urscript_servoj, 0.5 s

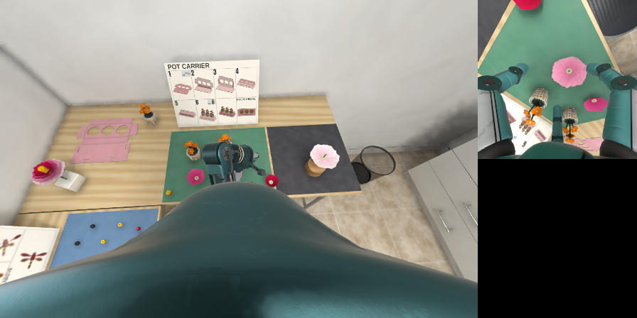R joints -13 0 129 -42 -106 -118, 400 -3 110, 16 2 -99, -39 92 -5, 105, tips 0 -61 153, 53 30 153, -52 30 153. Torso joints 685. Base. Camera 93 0 778, 45 0 -89, -1 -100 0
servoj([-0.2246, 0.0061, 2.2475, -0.7386, -1.8471, -2.0579])
rq_move(74)
set_thumb([0.000, -0.061, 0.153])
set_index([0.053, 0.030, 0.153])
set_middle([-0.052, 0.030, 0.153])
set_torso([0.685])
set_base([0.000, 0.000, 0.0000])

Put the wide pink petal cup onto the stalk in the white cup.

servoj([-0.3539, 0.0377, 2.0721, -0.7505, -1.9204, -1.9923])
set_middle([-0.053, 0.030, 0.153])
set_base([0.000, 0.000, -0.0003])
